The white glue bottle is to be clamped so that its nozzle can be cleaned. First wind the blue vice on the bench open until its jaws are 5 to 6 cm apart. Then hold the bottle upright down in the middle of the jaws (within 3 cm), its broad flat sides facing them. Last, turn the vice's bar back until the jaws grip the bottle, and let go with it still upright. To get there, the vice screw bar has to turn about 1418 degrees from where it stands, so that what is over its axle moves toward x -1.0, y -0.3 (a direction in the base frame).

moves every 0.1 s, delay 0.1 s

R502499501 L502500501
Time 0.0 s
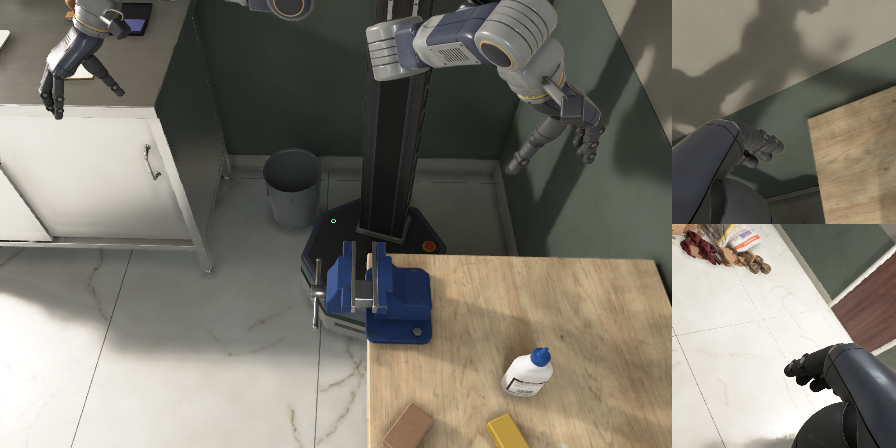C553 R380671449499600497416498446096t515488623i521606624m504606625r487607622l472604602e400657535 L574642384497600494404496473096t515512623i521394624m504394625r487393622l472396602e523634439

Rt507504501i500503499m500501500
Rt537527501i501509496m500509499r500504499
Rt557557487i503525486m500522495r499513495l497504497
Rt548581466i505530479m500538483r497528485l494509493
Rt508585454i504527478m500534480r496530480l490516486
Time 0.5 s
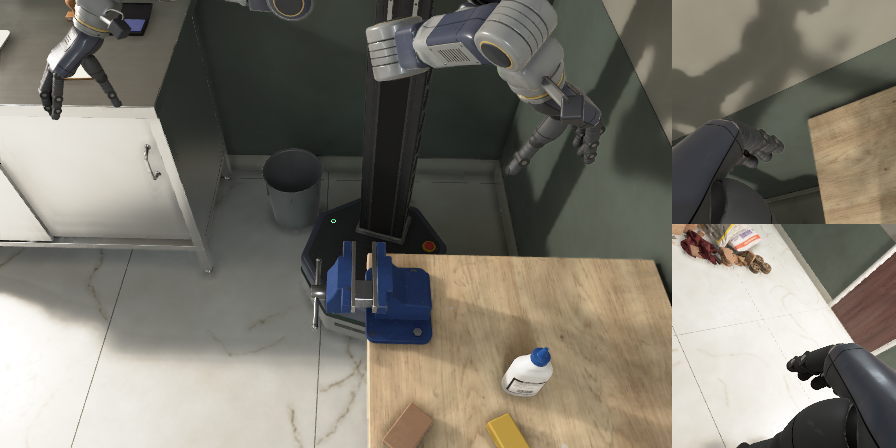C553 R380671449500600497416498446087t554515623i522616620m504618624r487612620l471605602e400657535 L574642384497600494404496473096t515512623i521394624m504394625r487393622l472396602e523634439

Rt484558465m501520484l491516485
Ri501505495m501508492r498509492l495507493
Rt489508496i499499501m500501499l498502497
Rt496494506i493475519m499479515r500489509l499498501
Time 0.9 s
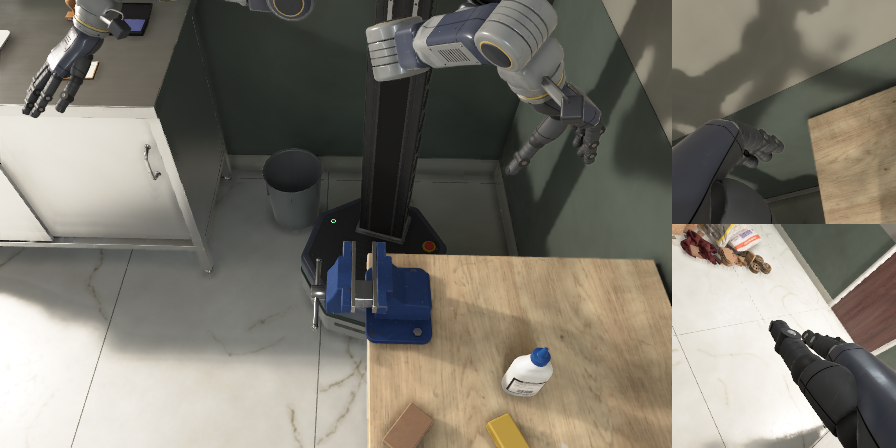C553 R380671449500600497416498446032t562599577i526641601m505652603r483642600l462620589e400657535 L574642384497600494404496473096t515512623i521394624m504394625r487393622l472396602e523634439

Rt492479512i490441527m499425519r502448521l502476513
Rt483465511i494421519m501400483r506409498l510438506
Rt471457500i498440505m503424454r507417458l515427475
Rt474465493i501469497m502470456r504456451l512451458
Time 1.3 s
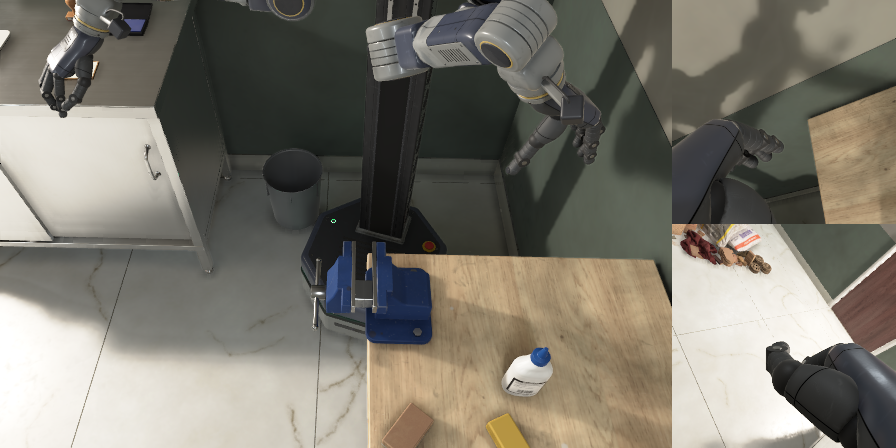C553 R380671449500600497416498446000t549581588i516583629m504574619r487584619l466586605e400657535 L574642384497600494404496473096t515512623i521394624m504394625r487393622l472396602e523634439

Rt482478493i500492498l507485468
Rt493492496i500498500r500499492l503499488
Rt497499500i500496499m500497499r500498496l501500495
Rt509513508m500498504r500499506l501500506
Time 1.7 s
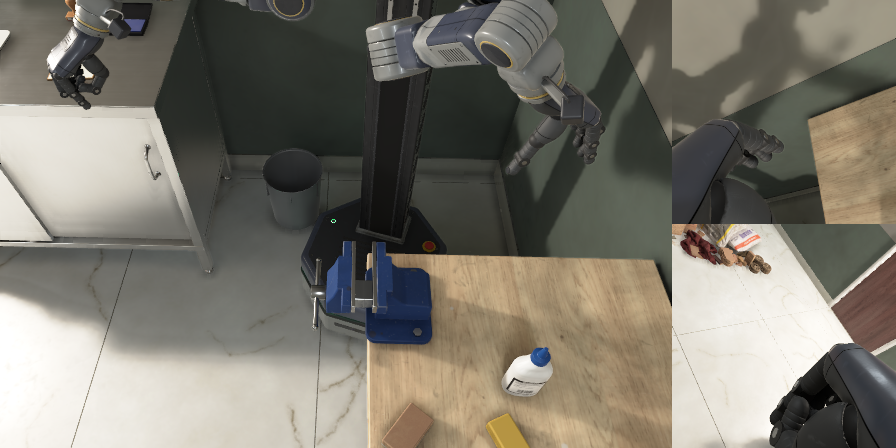C553 R380671449500600497416498446000t523546581i517554626m506544575r490540570l478538564e400657535 L574642384497600494404496473096t515512623i521394624m504394625r487393622l472396602e523634439

Rm499504510r499503510l499502508
Rt509513507m499504510r498503510l498502508
Rt508513505m499505510r498505510l498503509
Rt507514501m500506510r499506510l498504508
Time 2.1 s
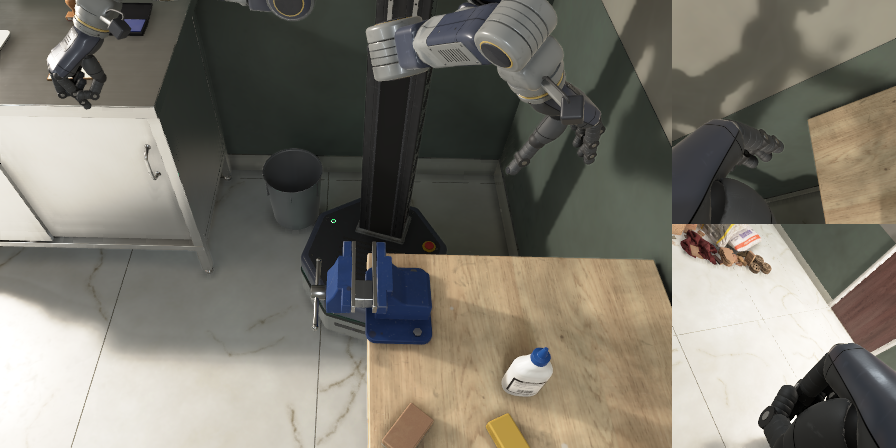C553 R380671449500600497416498446000t532557590i517552626m505545584r489541578l477539570e400657535 L574642384497600494404496473096t515512623i521394624m504394625r487393622l472396602e523634439

Rt505513500m500507510r500506510l499505508
Rt505508500i500499500m500508509r500508509l500506508
Rt504504502m500509509r500508509l500507507
Rt504501503m500510508r500509508l500508507
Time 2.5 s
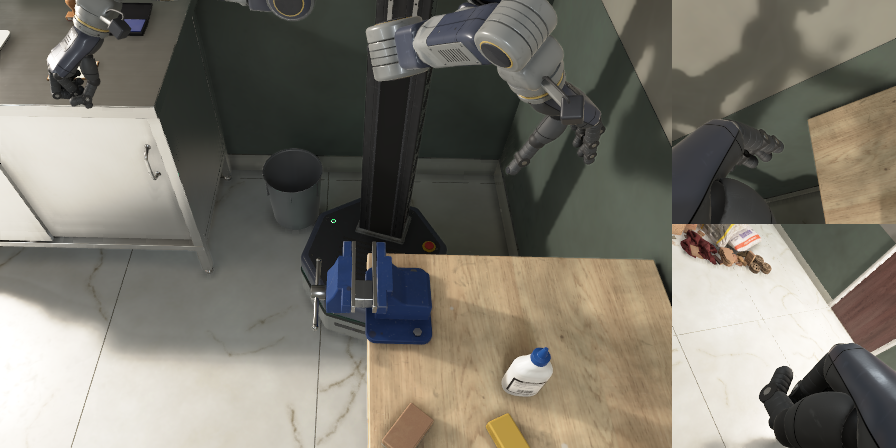C553 R380671449500600497416498446000t540572593i517549625m505553597r488548591l475545582e400657535 L574642384497600494404496473096t515512623i521394624m504394625r487393622l472396602e523634439

Rt504501502m500511508r500510508l499509507
Rt509500500m500512507r500511507l499510506
Rt517502494m500513506r500512506l500511505
Rt517503491m500514505r499513506l500511504
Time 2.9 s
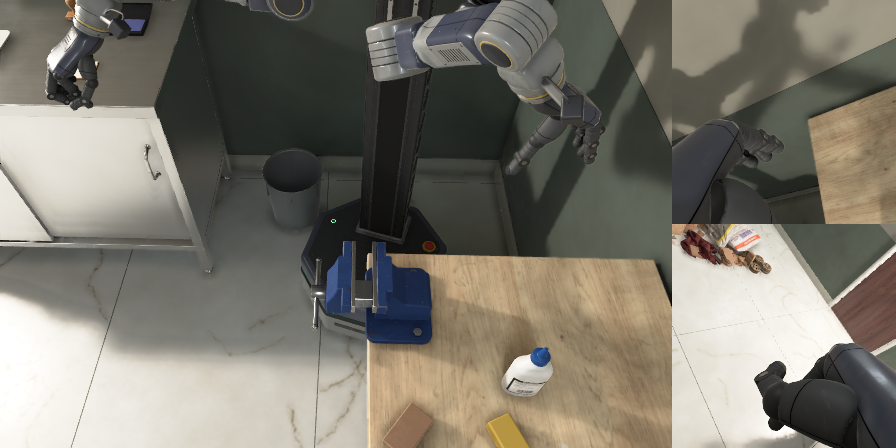C553 R380671449500600497416498446000t547574595i517549625m505567608r488561602l473556591e400657535 L574642384497600494404496473096t515512623i521394624m504394625r487393622l472396602e523634439

Rt515505488m499514504r499513505l500512504
Rt509504490m499515503r499514504l500512503
R502498501t505503494m500515502r499515502l499513502
R503498502m500516501r499515501l499513501
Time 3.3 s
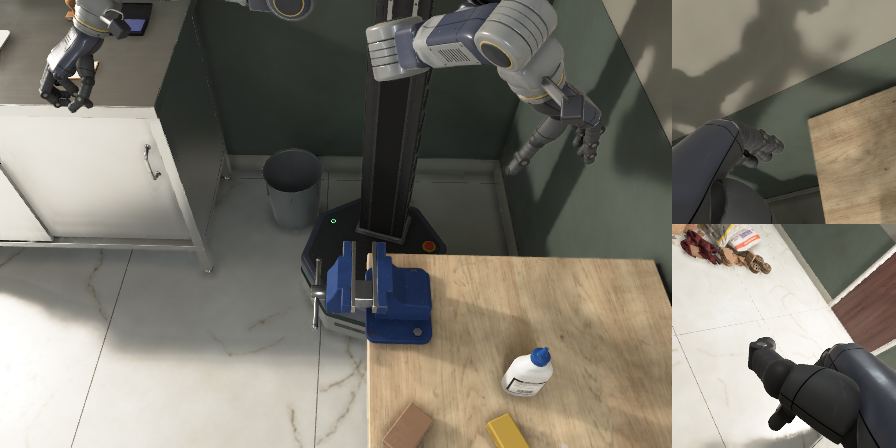C553 R380671449500600497416498446000t568579583i517549625m504585614r487579610l472572597e400657535 L574642384497600494404496473096t515512623i521394624m504394625r487393622l472396602e523634439

Rm500513501r499513501l499510501
Rm500510501r500510501l499508501
Rm500507501r500507501l499506501
R503500499m500506502r500506501l499506501 L502502500499500500500
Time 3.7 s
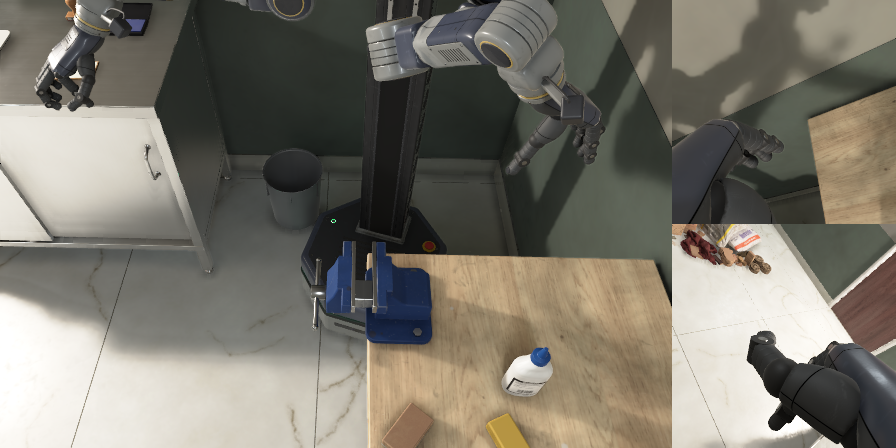C553 R381671449500600497416498446000t570580580i517549625m504604616r486596611l471586599e400657535 L574642384497600494404496473096t515512623i521394624m504394625r487393622l472396602e523634439

R510504494500501497500m500505502r500505501l499505501 L503510498496502500500
R519509487500502494500m500505501r500505501l499505500 L504521495492503499500
R527514479500503491500t499500500m500506501r500505501l499505500 L506532492488505499500
R534517474500503488500m500506501r500505501l499505500e498505471 L507540489485506498500e479532517
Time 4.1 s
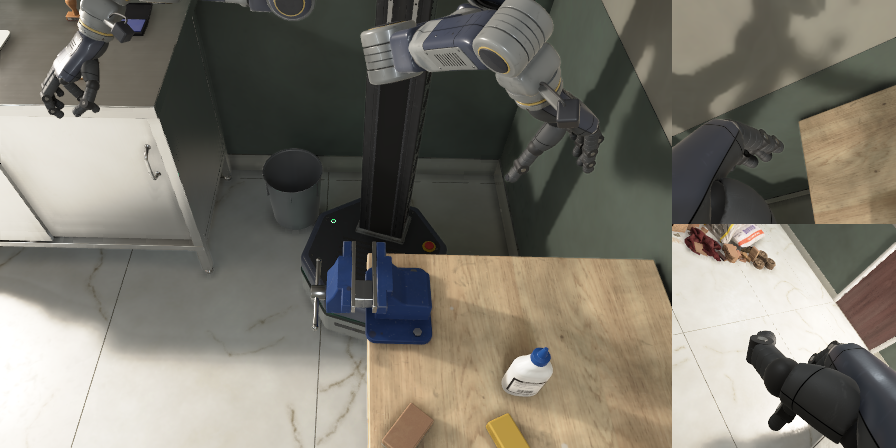C553 R385673446504600497415502447000t570580580i517549625m504611618r486604613l470594600e400658532 L575647382497599488403495476096t515512623i521394624m504394625r487393622l472396602e520638440

R537519472500504487500m500506500r500505501l499505500e499506470 L508544488484506498500e480535519
R537519473500504488500m500506500r499505501l499505499e500508469 L508545489483506498500e483538516
R538519473500504488500t501500500m500506500r499505500l499505499e502511468 L508544489483506498500e488540517
R538519473500504487500m500505500r499506500l499505499e504512468 L507544489483506498500e491541517
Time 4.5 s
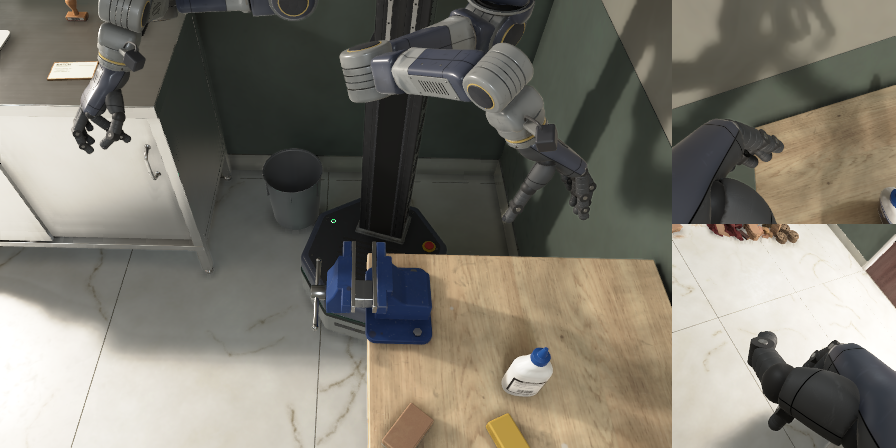C553 R401681434522597497414518452000t568580580i517549625m504619619r486611614l468601599e399661519 L578666376498594465401493487096t515512623i521394624m504394625r487393622l472396602e512653447

R537520473500503487500m500506499r500506499l499504499e505513469 L508545488483507498500e494541519
R537520473500503487500m500506499r500506499l499505499e507514471 L508545488484507498500
R537520473500504487500m500506499r500506499l499505498e509514470 L508545489484506498500
R537520472500504488500m500505499r500505499l499505498e510515472 L508545488483506498500
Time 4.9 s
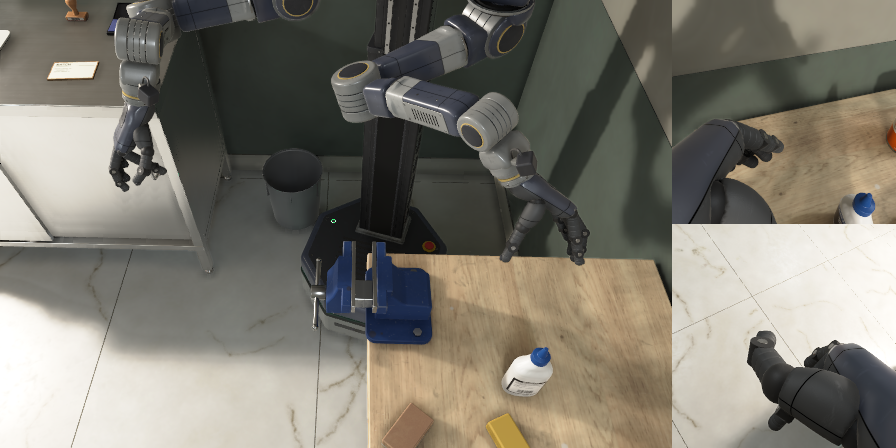C553 R417690422541591496417536457000t569580580i517549625m504628618r485619613l467607598e402666506 L581685369496582443400494499096t515512623i521394624m504394625r487393622l472396602e509671455

R537520472500504488500m500505498r500505499l498505497e512515472 L508545488483506499500
R537520473500504487500m500506498r500505498l498505497e513516474 L507543489484506499500
R538520473499504487500m500505498r499505498l498505496e514516476 L506536491487505499500
R538520473500504488500m500504498r499505497 L505525494491503499500
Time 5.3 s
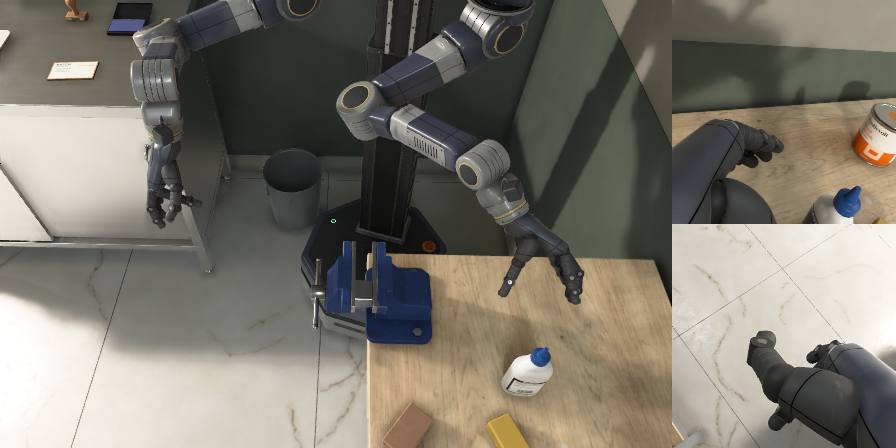C553 R434699409558581494423552462000t570580580i517549625m504635616r485626612l465615594e407673494 L583704363492565424400498510096t515512623i521394624m504394625r487393622l472396602e513690464

R537520474500504488500r499505498 L503513497496502500500
R537520473500504487500r500504498
R536520473499504487500
R537521473499504488500e519513481
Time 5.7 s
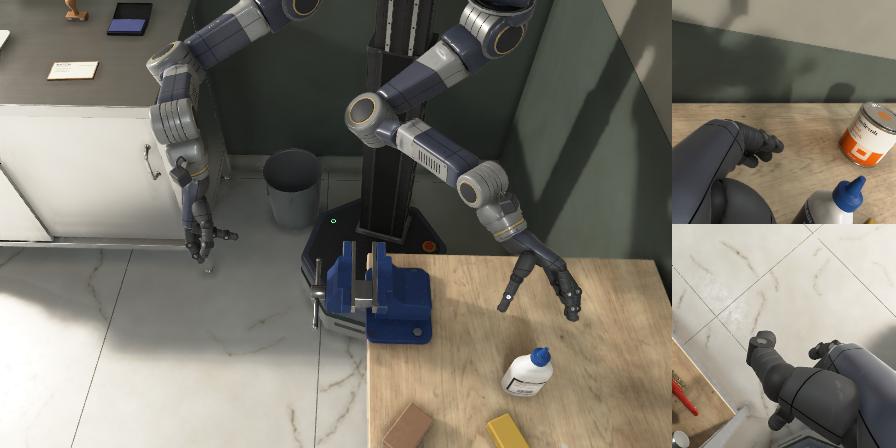C553 R451708397572568490433566467000t570580580i517549625m504639614r484633609l464618591e415680484 L584710361489559420401500513096t515512623i521394624m504394625r487393622l472396602e516698467

R537521474500504488500t499500500e520511481
R535519475500504488500t499500499e522511482
R528515480500503491500t499500499e519509486
R520511487500503494500e513506490
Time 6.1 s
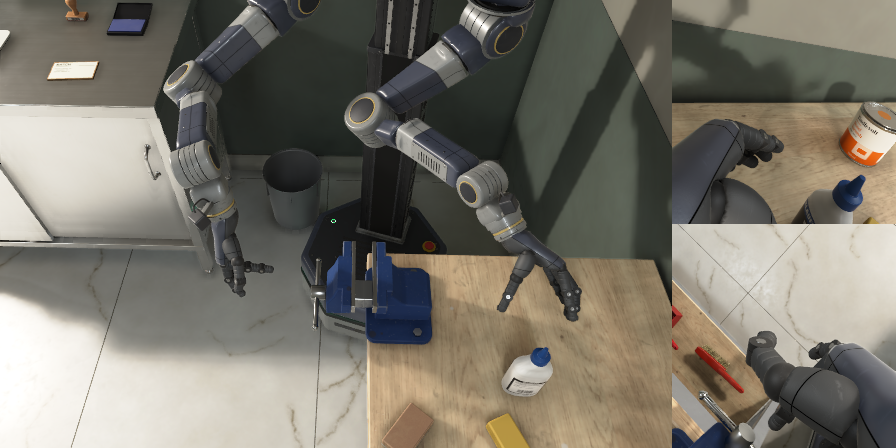C553 R468717384583553486445578471000t569580580i517549625m504639614r484633608l464618591e424686475 L584710361489559420401500513096t515512623i521394624m504394625r487393622l472396602e516697467

R510505494t501500501
R503500499499501499500t501500501 L501499502
hold
R500499502500500500500
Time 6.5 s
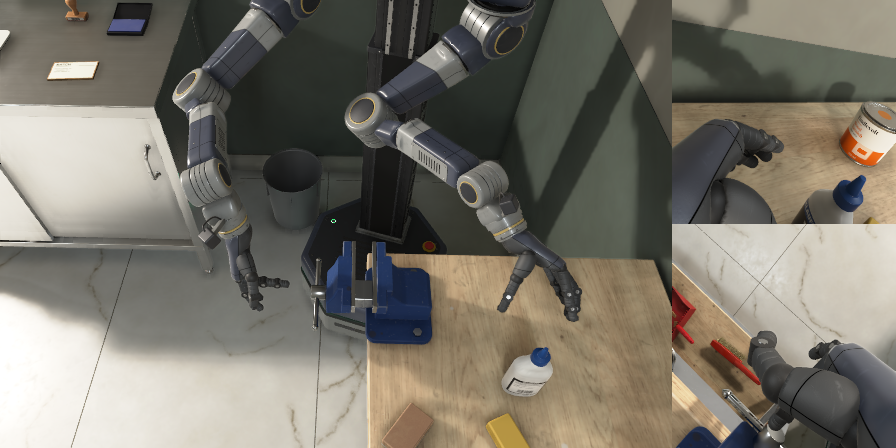C553 R473720380586548484449581472000t569580580i517549625m504639614r484633608l464618591e427688473 L585710361489559420401500513096t515512623i521394624m504394625r487393622l472396602e516698467

hold
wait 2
R500499501 L502499501
hold
hold
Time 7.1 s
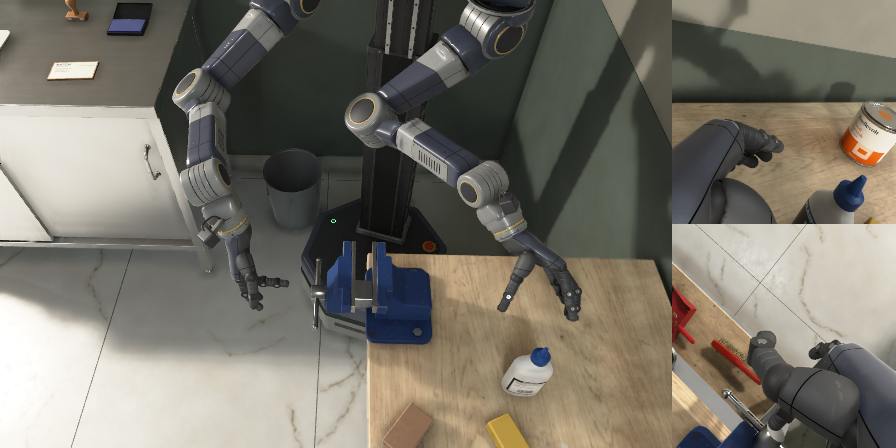C553 R473720381586548484449581472000t569580580i517549625m504639614r484633608l464618591e427688473 L585710361489559420401500513096t515512623i521394624m504394625r487393622l472396602e516698466

R502500501 L500500501t500499500i500501500m500501500r500501500
R510500503 L500503498t500491501i500509501m500509500r500509500l500507504
R520500505 L500506493500499500500t500493502i500505501m500505500r500508500l500505503
R532501507 L500511488t500479503i500511502m500508500r500508500l500506503
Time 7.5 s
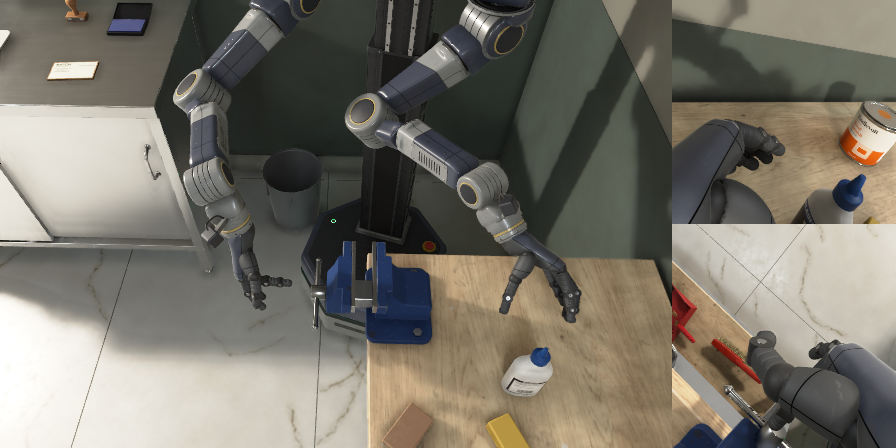C553 R476720381586548484449581472000t569580580i517549625m504639614r484633608l464618591e427688473 L585711360490559420401500513092t515506624i521401625m504399625r488399622l472399604e517698466

R539502511 L499515483500499500500t500495500i500505500
R533505523t499500499 L498517480500499500500t500501499m500505500r500503500l500503501
R520509534e494516519 L498517479499498500500t500503499i500499500
R509520536e493520526 L498516482t500482500i500509501m500507500
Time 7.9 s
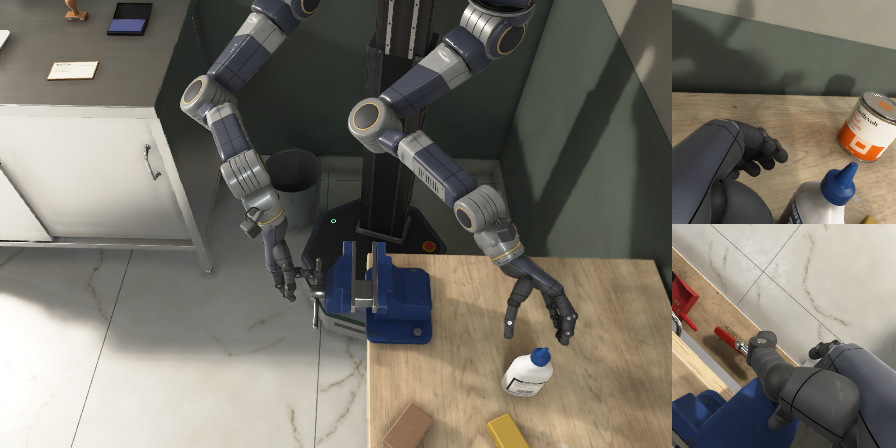C553 R490722389586549483449581472000t569580580i517549625m504639614r484633608l464618591e430693474 L584718352491559420401500511079t515500625i521406626m504405625r488405622l472404607e518697462

R503531531t501500500e497523527 L497514484t500496500i500503500m500502500
R501537519t501500501e503521521 L499511487500499500500t500506499i500497499m500498500
R500538504e507515510 L500509489
R500540487e511507496 L500507491
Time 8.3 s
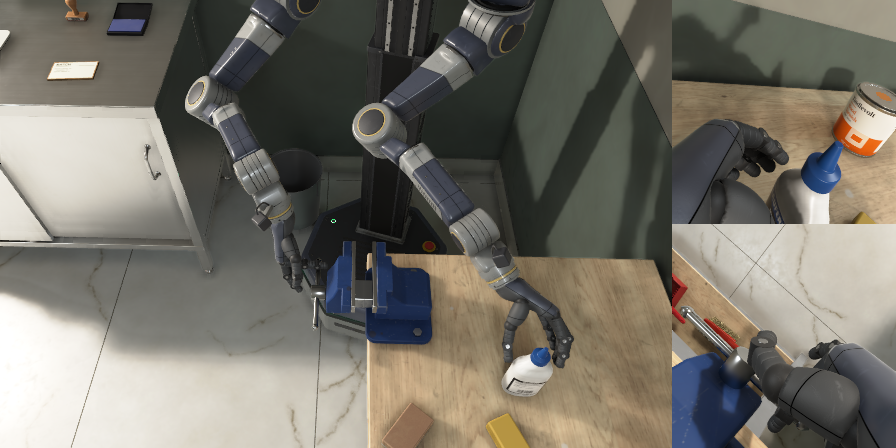C553 R491735399586548483449581471000t569580580i518543623m504639614r484633608l464618591e428702485 L583724345493559419400500509075t515497625i521408626m504407625r488405622l472405607e520696457

R500542472e517501481 L500507493
R499529457e521490467
R499512448e523480457
R499488449e522472457
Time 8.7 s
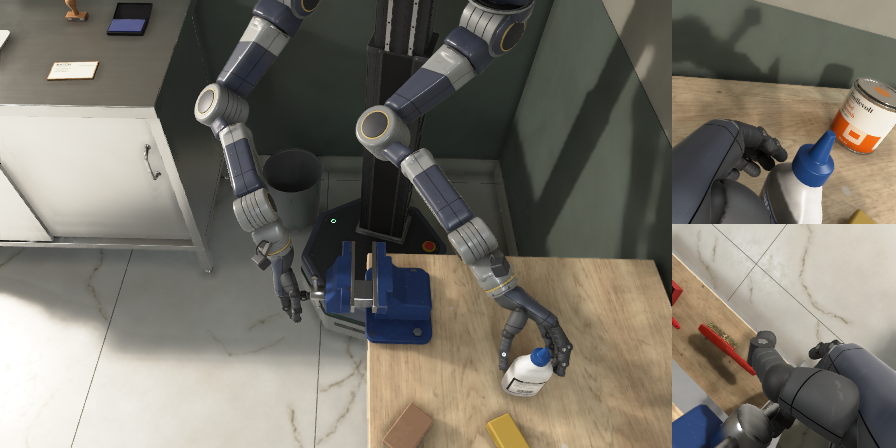C553 R490749386586548484449582472000t569580581i518542622m504639614r484633608l464618591e434702479 L583726342493558419400500509080t515500624i521406625m504406625r488405622l472405607e522696455

R499467456
R500451473
R502443493
R503445514e481486504
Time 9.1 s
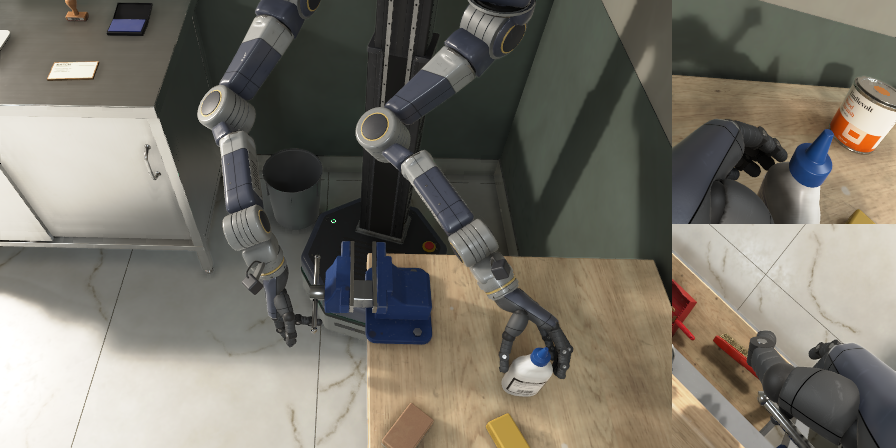C553 R489737371586549484449581473003t569580581i516557627m504639614r484633608l464618591e441691465 L583727342493559419400500509080t515500624i521406625m504406625r488405622l472405607e522696455

R503454533
R503474548 L501498503
R504491553
R504499537t499500499
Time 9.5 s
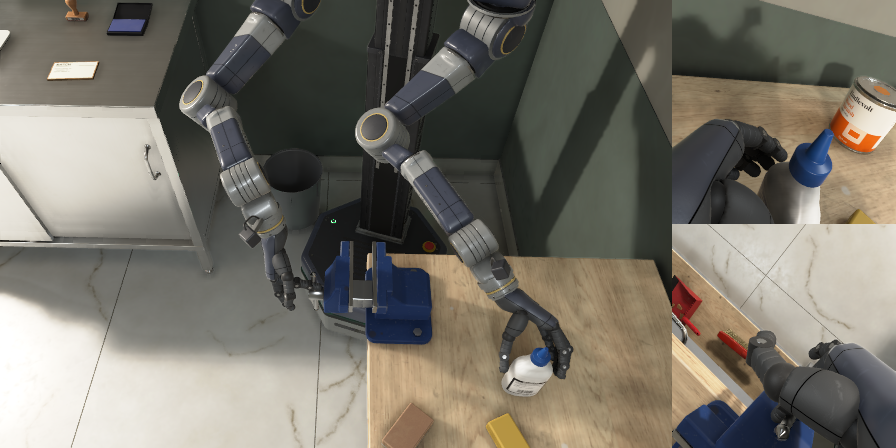C553 R489722385586548482448581472002t569580581i516555627m504639614r484633608l464618591e431690472 L583727342493559419400500509080t515500624i521406625m504406625r488405622l472405607e521696455

hold
hold
Rt501500500
R500500500
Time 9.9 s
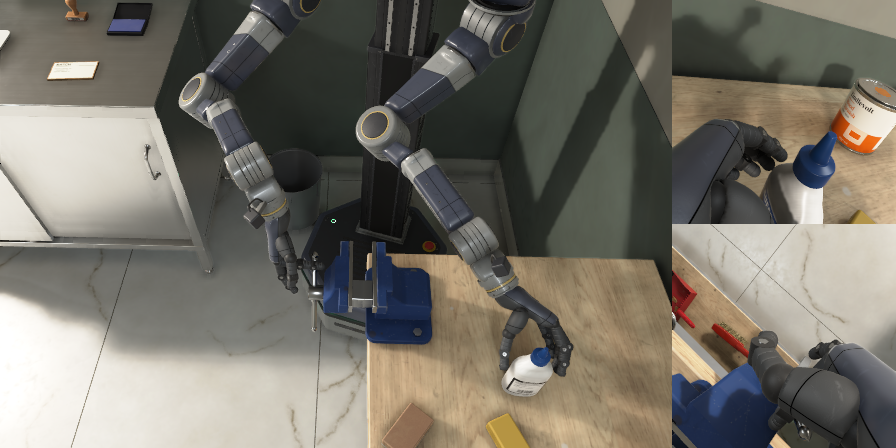C553 R490722391586548483449581472000t568580580i517549625m504639614r484633608l464618591e428694477 L583726342492559419400500509080t515500624i521406625m504406625r488405622l472405607e522696455

hold
R500508510t499500500e497504507 Lt500495500i500505500m500505500r500505500l501513503
R501526524e496516521
R501541525e500524525 Lt500495500i500505500m500505500r500505500
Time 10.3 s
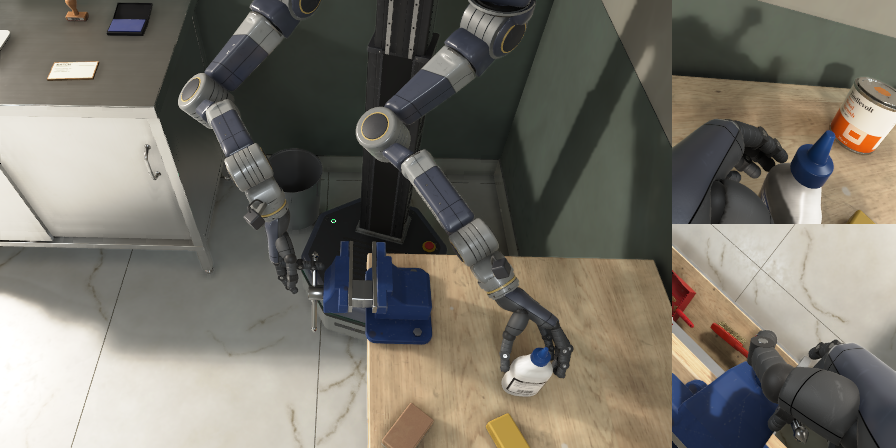C553 R489724393586548483449581471000t569580580i518546624m504639614r484633608l464618591e427695479 L583726342493559419400500509074t515498624i521409625m504408625r488408622l472412609e522696455

R501552514t499500500i499503501e508523517 Lt500496500i500505500m500505500r500505500l500505500
R501550493e514514500 Lt500496500i500505500m500505500r500505500l500504500
R500544473e518502481 L501500500t500496500i500505500m500505500r500505500l500504500
R499529457t499500499e521490466 Lt500496500i500505500m500505500r500505500l500504500
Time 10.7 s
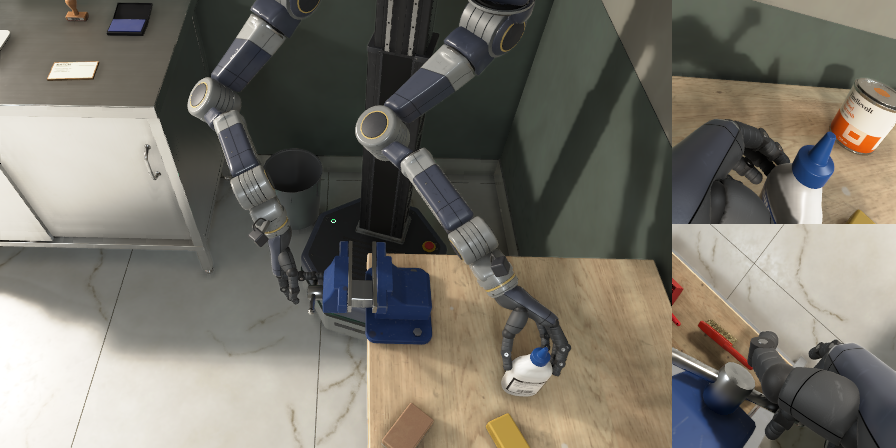C553 R489744395586548484449581472000t568580580i519539621m504639614r484633608l464618591e429703485 L582726343493558419400500509064t515493624i521414625m504414625r488414622l473420609e522696455

R499509447e525479456 Lt499500500i500501500m500501500r500506500l499500500
R499487449i499506502e523472457 L501501499t500492500i500503500m500501500r500504500l500496500
R500465458t499500500 Lt500483499i500507500m500503499
R501452476t499500500 Lt501478498i500510499m500505499
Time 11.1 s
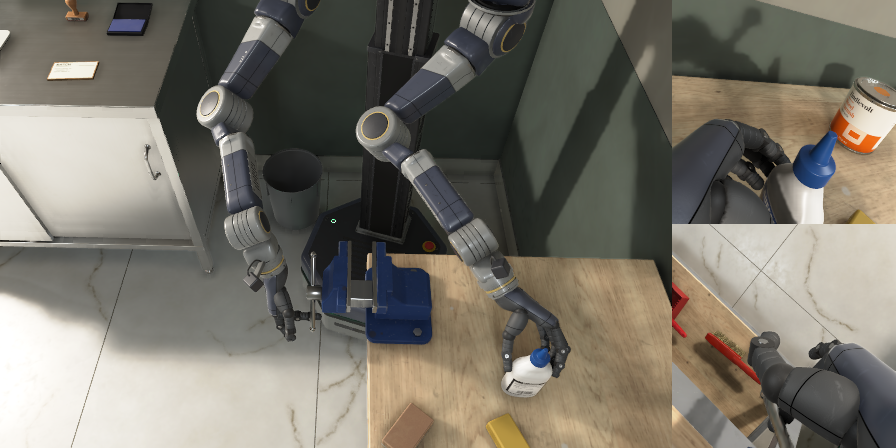C553 R488745375586548484449582473000t567580579i517548624m504639614r484633608l464618591e438696470 L583726342493559419400500509061t515492624i521416625m504416625r488420622l472420609e522696455

R502444496
R502447517t499500499i501493498e480488506 Lt500479497i499513499m500508499r500502500l500502500
R502458536i501493498e472498519
R503477548e474510528
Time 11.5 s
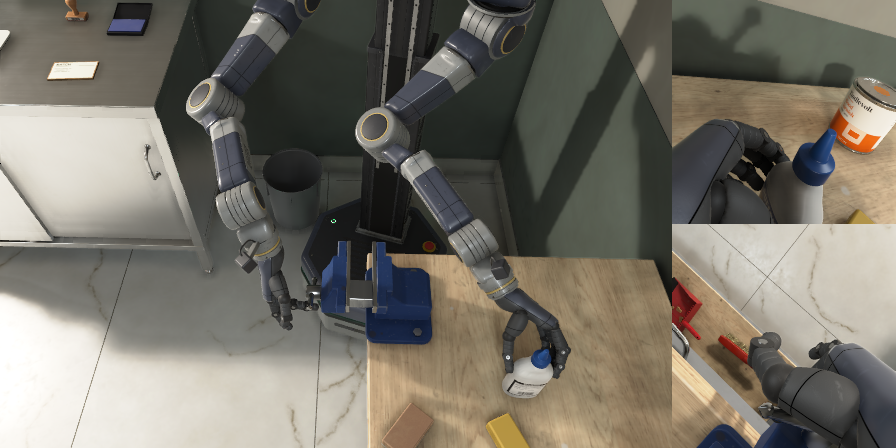C553 R487725376586548483449581472003t565580578i516557627m504639614r484633608l464618591e435688466 L583727342493559419400500509059t516490624i521416625m504415625r488421622l473420609e521696455

R503499554e479520535 L502499502
R503520550t499500500i501493498e487526536 L502495502
R502538539t501500500e497529532 L501486502
R501549519t501500501e506525521 L497475503500502500500t502480498r500503500
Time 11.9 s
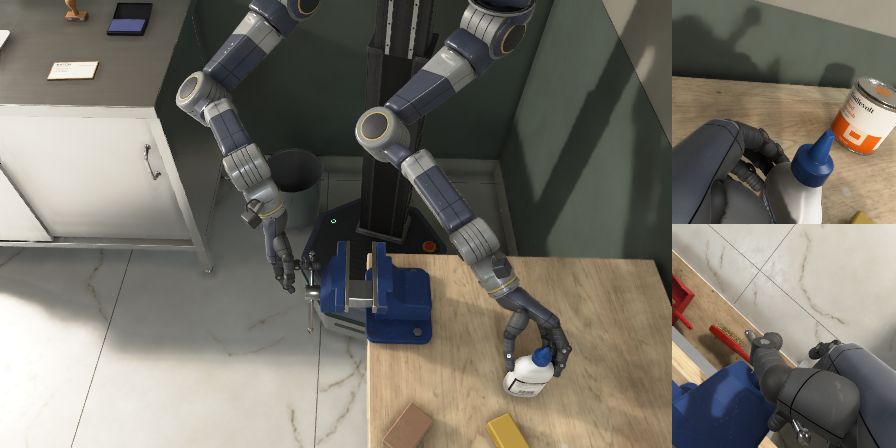C553 R488727395586548483449581471000t565581578i518546624m504639614r484633608l464618591e426695481 L583725342493559420400500509059t514490624i521416625m504415625r488421622l473421609e521696455

R501554499e512517505 L491467506500507500500
R500548479 L487465509500512500500
R500536461t501500500 L484466510500516500500
R499517451 L482467510500517500500
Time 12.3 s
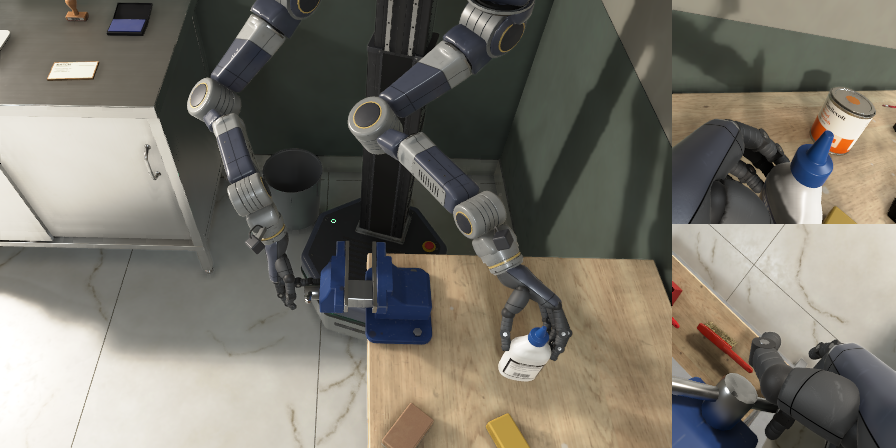C553 R487746392586548484450582472000t566580579i519539621m504639614r484633608l464618591e429703484 L578711346482559421402500522059t515490624i521416625m504416625r487423622l473421609e518692456

R499496448 L480467510500518500500t502479498r500500499
R499474455i499503501 L480467511500518500500
R500456469e509467471 L480467513499518500500
R501447490e495473487 L479470515499518500500
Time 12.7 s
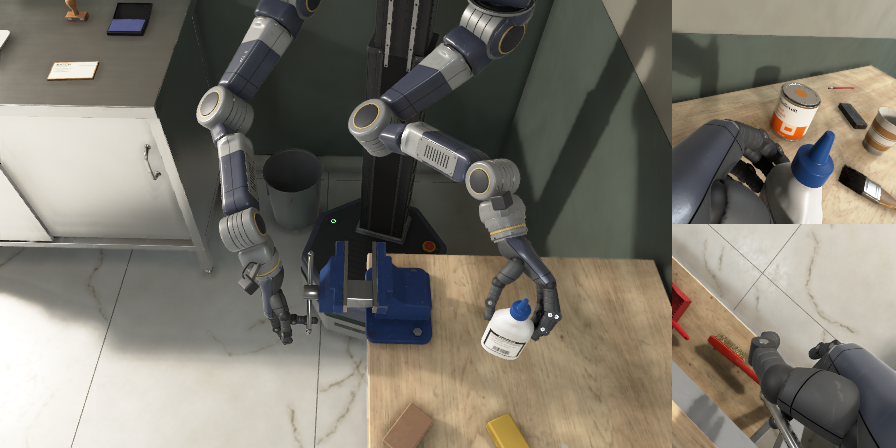C553 R486742373586548484449582473000t567580579i517551625m504639614r484633608l464618591e439694468 L568698350462559429412500547059t515490624i521416625m504416625r487423621l473421609e518694458

R502446510e483483502 L478475516500518500500r500502500
R502456530 L475481517500518501500
R502471546t499500500i501494498 L473488518500518501500
R502492553 L470493519499518500500
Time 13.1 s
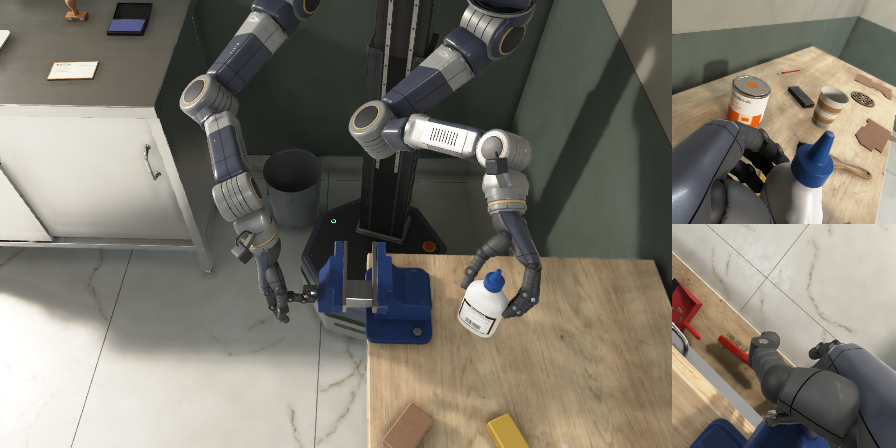C553 R486723379586548483449581472002t567580579i516556626m504639614r484633608l464618591e432687468 L556688357444559442428500569059t515490624i521416625m504416625r487423621l473421609e519694456

R502514553 L468498520499517500500
R502532543e493526533 L467500520500517500500
R501547527e501524525 L468501519501518500500
R501553506e510520511 L467502517500518501500
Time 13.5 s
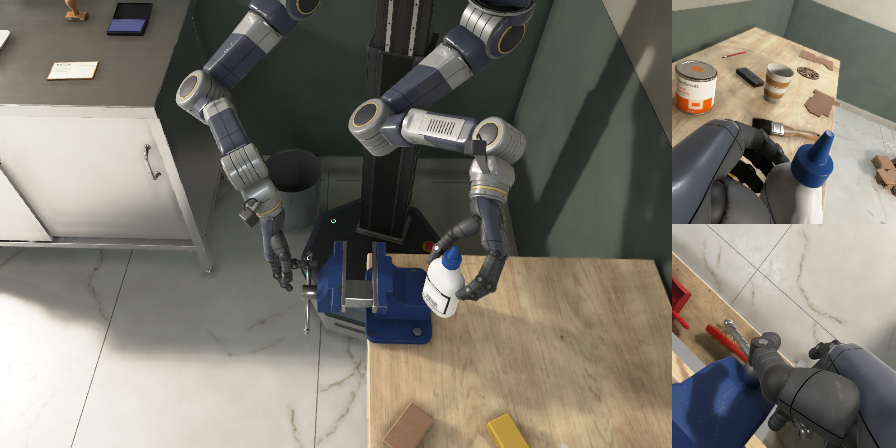C553 R486730397586548483449581471000t566580579i518547623m504639614r484633608l464618591e425697484 L541688366431559459449500586059t515490624i521416625m504416625r487423621l473421609e518696460

R500553485t499500500i499503502e516512492 L467503517500517501500
R500542467e520500474 L468503517500517500500
R499525453t499500499i499507503e524488460 L468502516500518500500
R499504448e526478455 L468502516501518500500
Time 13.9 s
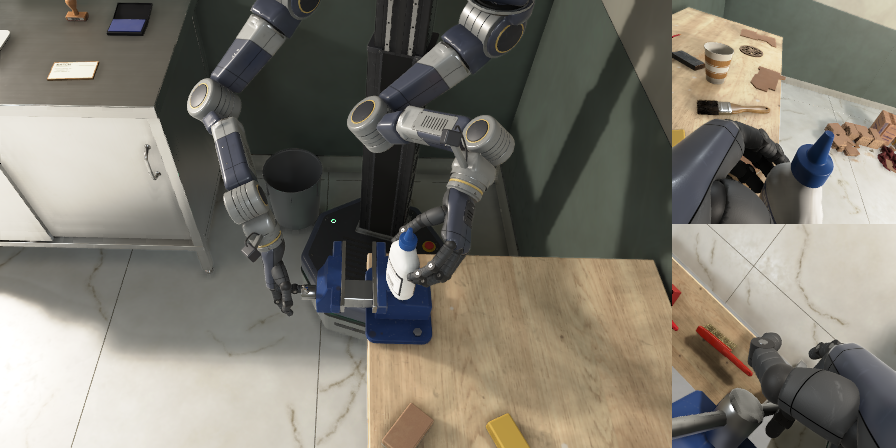C553 R485748389586548484450582472000t565580579i518542622m504639614r484633608l464618591e430702482 L525689374422559478474501596059t515490624i521416625m504416625r487423621l473421609e518698463

R499482451t499500499e524471457 L468502516501517500500
R500463464e515470468 L472501515500515501500
R501449482e502474482 L479500513500512501500
R502447503e488482497 L487499510500508500500
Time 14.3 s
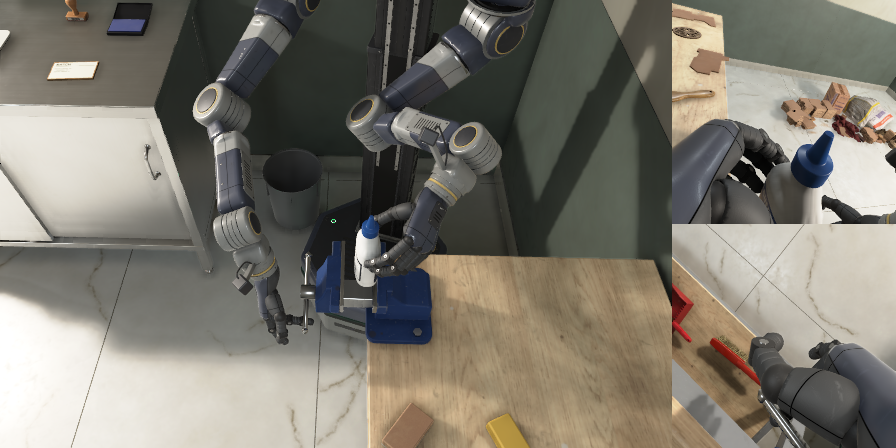C553 R484739372586548484449582473001t564580578i516554626m504639614r484633608l464618591e438691466 L511690381419559499498500600059t515490624i521416625m504416625r487423621l473421609e517698465

R503451523t501500501e478492511 L495498506
R503465540t502500501i501490497e474503523
R503484552e475513532
R503503552i500494499e481520534
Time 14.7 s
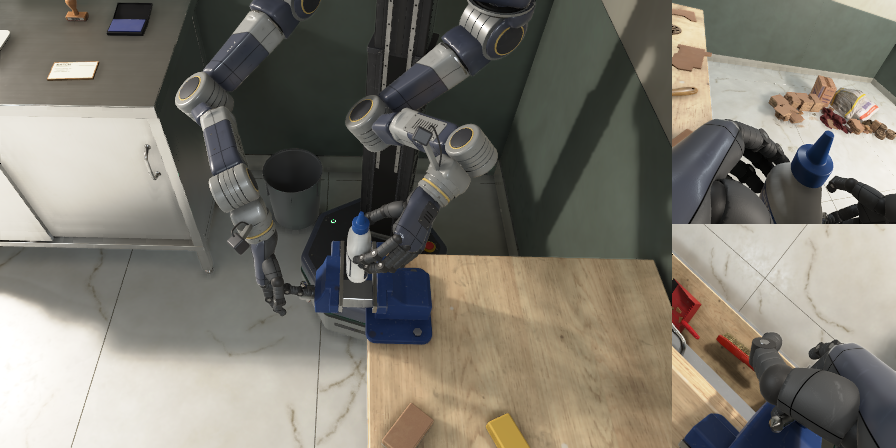C553 R484722382586548483449581472003t565580578i516557627m504639614r484633608l464618591e429687471 L509690382419559503503499600059t515490624i521416625m504416625r487423621l473421609e517698466

R503517544e490522530
R502519529e496517521
R501512513
hold
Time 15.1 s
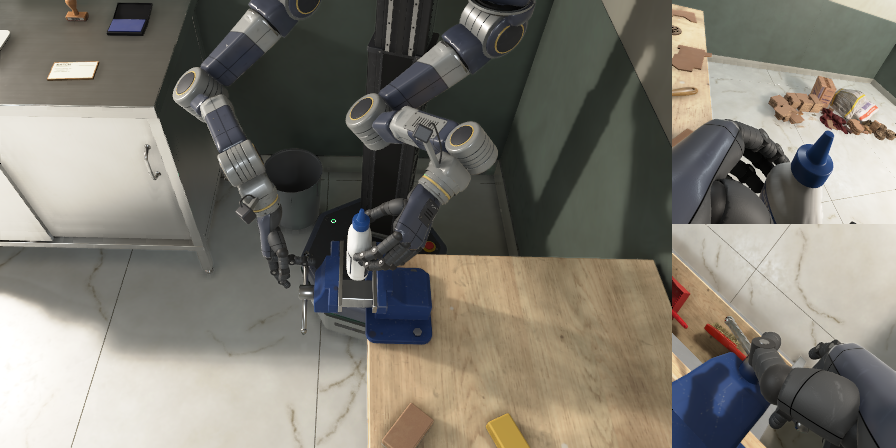C553 R485727398586548483449581472000t566580579i517551625m504639614r484633608l464618591e423695484 L509690383419559502503500600059t515490624i521416625m504416625r487423621l473421609e517698466

hold
hold
R501500501
hold
R501501501 L502498502
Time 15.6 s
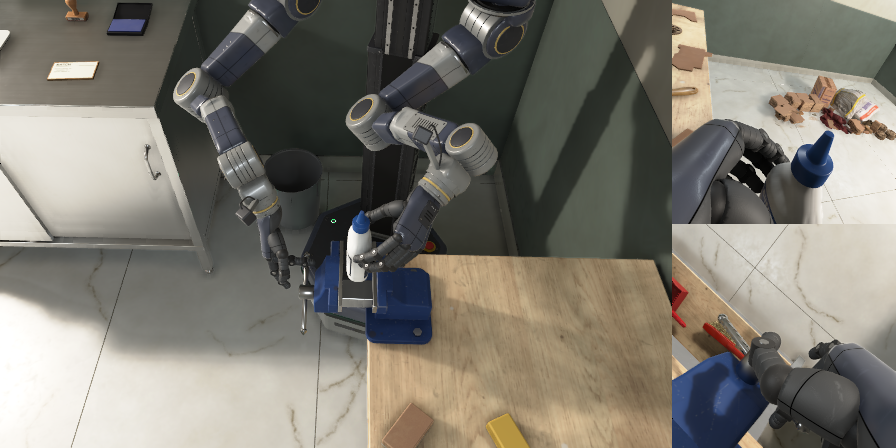C553 R485727397586548484449581472000t566580579i517550625m504639614r484633608l464618591e423696484 L509690383419559502503500600059t515490624i521416625m504416625r487423621l473421609e517698466

hold
L501498501
hold
hold
R501489490 L502509501
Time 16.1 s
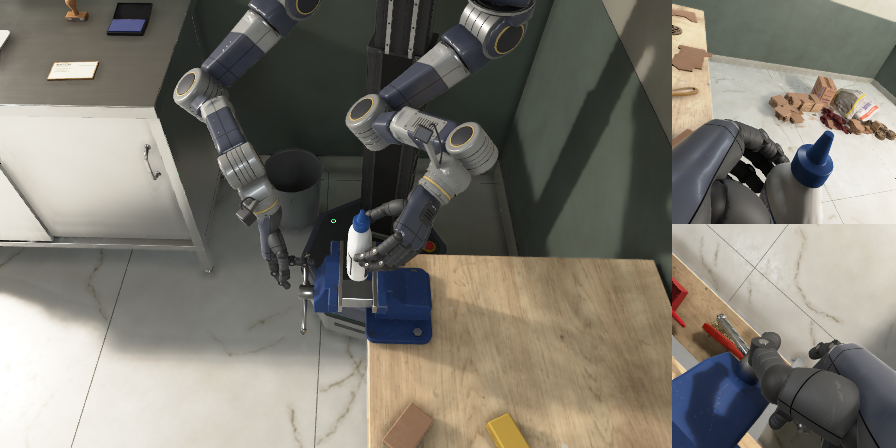C553 R485728397586548484449581472000t566580579i517550625m504639614r484633608l464618591e423696484 L509690383419559502503500600059t515490624i521416625m504416625r487423621l473421609e517698465

R500480477 L503520501501501499500
R500483464i500501500 L504525501
R500493456t499500500 L505525501
R500508456e523484468 L504521501
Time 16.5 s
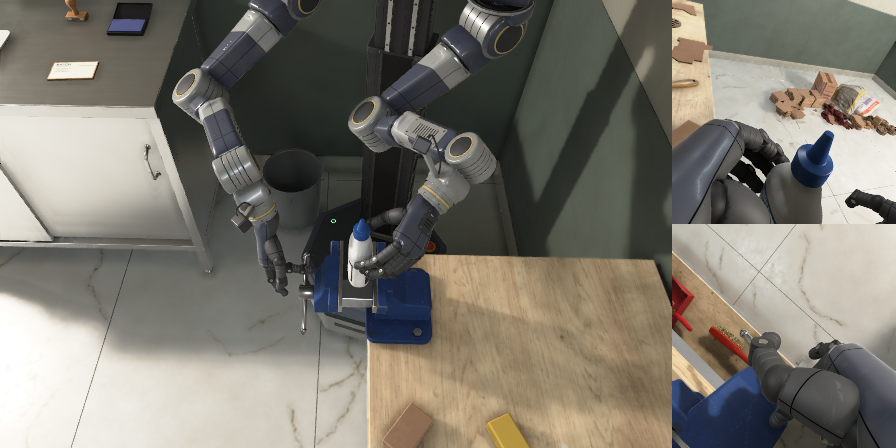C553 R484722388586548484449581472000t566580579i517552626m504639614r484633608l464618591e426691476 L510697383420560504504499600059t515490624i521416625m504416625r487423621l473421609e519702468

R500523462e526490473 L503515501
R499533475t499500499e524500483 L502508502
R499538489e518508492
R500541505e508516504
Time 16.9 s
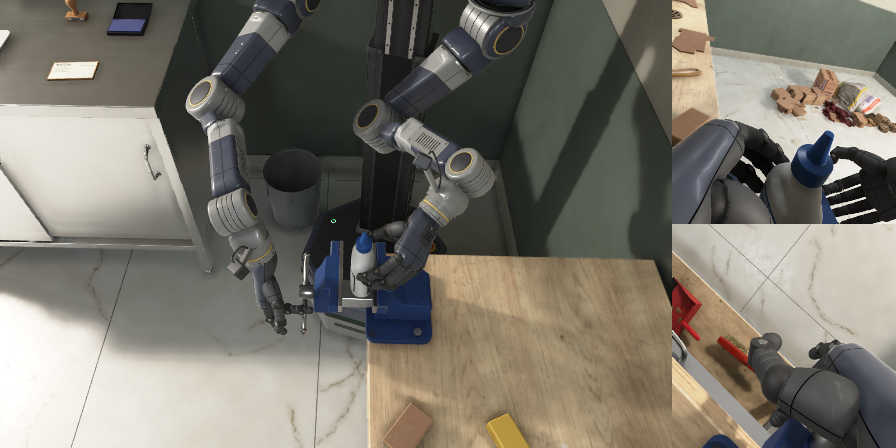C553 R485731371586548484450582472000t565580578i517552625m504639614r484633608l464618591e437687465 L511705383420560504504499600059t515490624i521416625m504416625r487423621l473421609e521705470

R501541519t499500499 L500498501
R502537537i500503501
R503526551t501500501
R504503555e477523543
